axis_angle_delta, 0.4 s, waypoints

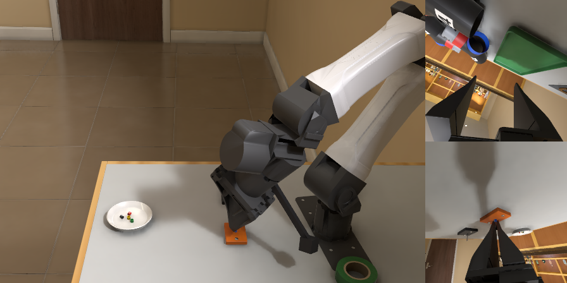R 230 -311 842, 43 -41 -80, 69 72 0, 5. L 292 327 947, 78 -22 -59, 8 96 -26, 75. Camera 420 351 1413, -18 -84 -51, -98 19 4

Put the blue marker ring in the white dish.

right position: 0.0 0.0 0.2; rotation: -0.62 0.72 -0.30 0.4; gripper: 0.0
left position: 0.0 0.0 0.0
